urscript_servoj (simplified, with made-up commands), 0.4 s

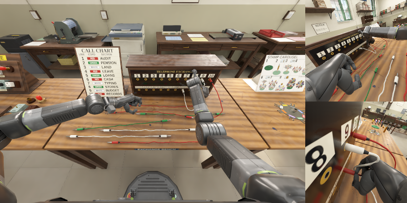R joints 50 4 -2 52 -35 -82 100, 662 -356 69, 41 -3 -91, -6 -100 0, 0, tips 16 38 106, 19 53 107, 6 45 62, -10 43 56, -22 42 51. L joints 71 58 -88 114 76 -19 25, 446 81 157, 1 -53 -85, -77 54 -34, 7, tips 18 -31 106, 18 -63 108, 7 -44 74, -10 -40 66, -22 -39 60. Torso joints 319. Base. Head 0 46. Camera 81 1 611, 68 0 -73, 0 -100 0
right: servoj([0.8775, 0.0614, -0.0369, 0.9148, -0.6091, -1.4294, 1.7469])
right: rq_move(255)
right: set_thumb([0.016, 0.038, 0.106])
right: set_index([0.019, 0.053, 0.107])
right: set_middle([0.006, 0.045, 0.062])
right: set_ring([-0.010, 0.043, 0.056])
right: set_little([-0.022, 0.042, 0.051])
left: servoj([1.2446, 1.0061, -1.5372, 1.9869, 1.3194, -0.3297, 0.4399])
left: rq_move(236)
left: set_thumb([0.018, -0.031, 0.106])
left: set_index([0.018, -0.063, 0.108])
left: set_middle([0.007, -0.044, 0.074])
left: set_ring([-0.010, -0.040, 0.066])
left: set_little([-0.022, -0.039, 0.060])
set_torso([0.319])
set_base([0.000, 0.000, 0.0000])
set_head([0.0011, 0.7999])

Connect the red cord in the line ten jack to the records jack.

right: servoj([0.9153, 0.0589, -0.0391, 0.8547, -0.6086, -1.4031, 1.7573])
right: set_thumb([0.019, 0.051, 0.099])
right: set_index([0.022, 0.041, 0.100])
right: set_ring([-0.010, 0.042, 0.056])
left: servoj([1.2467, 1.0034, -1.5401, 1.9813, 1.3315, -0.3291, 0.4302])
left: set_thumb([0.018, -0.031, 0.107])
left: set_middle([0.006, -0.044, 0.075])
left: set_little([-0.021, -0.039, 0.060])
